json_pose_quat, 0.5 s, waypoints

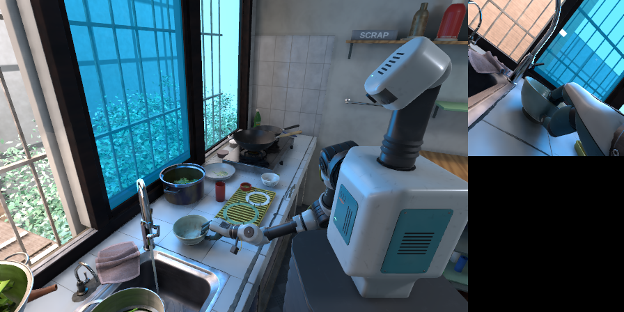R 427 -413 48, 60 -28 -75, 68 -32 66, 0, tips 16 42 121, 24 57 124, 5 57 124, -10 41 57, -22 41 51. Base. Camera 327 447 819, -2 -91 -41, -100 2 2
{"arm": {"position": [0.427, -0.413, 0.048], "rotation": [0.296, 0.788, 0.505, 0.190], "gripper": 0.000, "thumb": [0.016, 0.042, 0.121], "index": [0.024, 0.057, 0.124], "middle": [0.005, 0.057, 0.124], "ring": [-0.010, 0.041, 0.057], "little": [-0.022, 0.041, 0.051]}, "base": [0.000, 0.000, 0.000]}

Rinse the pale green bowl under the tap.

{"arm": {"position": [0.427, -0.412, 0.059], "thumb": [0.017, 0.053, 0.117], "index": [0.022, 0.051, 0.122], "middle": [0.005, 0.051, 0.121], "ring": [-0.011, 0.043, 0.056], "little": [-0.021, 0.041, 0.051]}}
